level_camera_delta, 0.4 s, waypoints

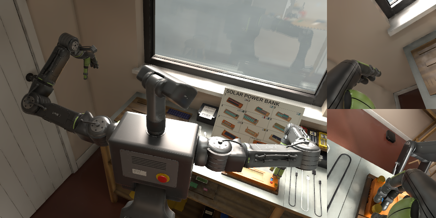R 581 958 725, -1 100 -2, -59 -2 -80, 12, tips 15 35 125, 23 65 125, 6 59 125, -10 40 66, -21 39 59. L -353 611 1073, 0 100 0, -24 0 -97, 96, tips 15 12 123, 21 -106 124, 4 -106 125, -13 -107 122, -28 -104 102. Base. Camera 1006, 2 62 79, 100 -3 0

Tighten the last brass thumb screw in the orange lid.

R500501499500527500488t501510497i500496499m500496498r500500498l500501498 L500500500500500500500 B500500500
